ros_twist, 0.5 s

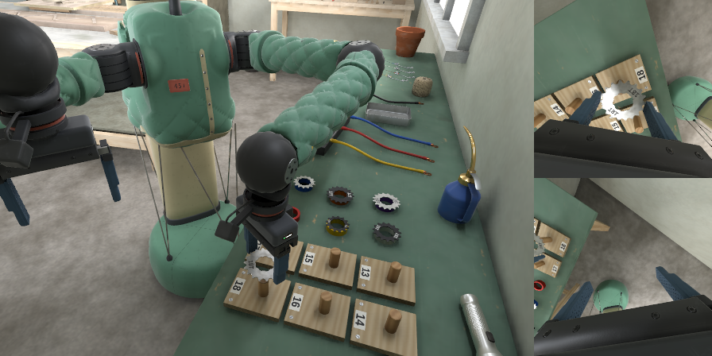R 800 -373 241, 0 0 -100, 0 -100 0, 110. L 902 -108 88, -1 0 -100, -99 -15 1, 74. Camera 1276 -302 562, -73 38 -57, 46 89 1

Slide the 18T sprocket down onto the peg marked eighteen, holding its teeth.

right_twist: {linear: {x: -0.001, y: -0.001, z: 0.001}, angular: {x: 0.00, y: 0.00, z: 0.00}}
right_gripper: {position: 0.110}
left_twist: {linear: {x: 0.013, y: -0.011, z: -0.016}, angular: {x: 0.00, y: 0.00, z: 0.00}}
left_gripper: {position: 0.068}
